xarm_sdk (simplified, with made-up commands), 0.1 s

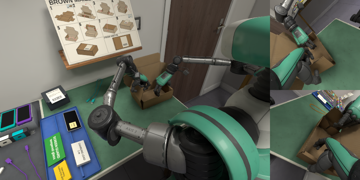R 506 -96 871, 0 -10 -99, 5 99 -10, 65, tips 15 7 124, 24 88 126, 6 85 125, -10 41 64, -22 39 58. L 522 76 942, 0 15 -99, 6 99 15, 25, tips 16 -20 106, 17 -75 108, 6 -44 75, -10 -40 66, -21 -39 60. Base. Camera -32 432 1502, 66 -39 -64, -52 -86 -2
right.set_servo_cartesian([506.3, -95.5, 871.4, -174.2, 0.2, 177.2])
right.set_gripper_position(575)
right.move_thumb(14.8, 7.0, 124.4)
right.move_index(23.9, 88.4, 125.5)
right.move_middle(6.2, 85.4, 125.1)
right.move_ring(-9.8, 40.7, 64.1)
right.move_little(-21.7, 39.3, 58.0)
left.set_servo_cartesian([521.7, 76.2, 942.5, 171.2, -0.3, 176.7])
left.set_gripper_position(219)
left.move_thumb(16.3, -19.6, 106.2)
left.move_index(16.5, -74.9, 107.8)
left.move_middle(6.2, -43.8, 74.5)
left.move_ring(-10.0, -40.3, 66.3)
left.move_little(-20.9, -38.6, 59.7)
base.move(0.0, 0.0, 0.0)

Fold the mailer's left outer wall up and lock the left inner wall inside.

right.set_servo_cartesian([505.8, -96.7, 863.0, -172.8, 0.1, 177.2])
right.set_gripper_position(565)
right.move_thumb(15.3, 8.5, 124.4)
right.move_index(24.0, 87.5, 125.2)
right.move_middle(6.1, 86.0, 125.1)
right.move_ring(-9.7, 40.8, 64.6)
right.move_little(-21.4, 39.4, 58.2)
left.set_servo_cartesian([522.9, 98.4, 971.8, 176.2, -0.4, 176.6])
left.set_gripper_position(218)
left.move_thumb(16.2, -20.1, 106.0)
left.move_index(16.1, -74.5, 108.0)
left.move_middle(6.2, -43.8, 74.7)
left.move_ring(-10.1, -40.6, 66.1)
left.move_little(-20.6, -38.5, 59.8)
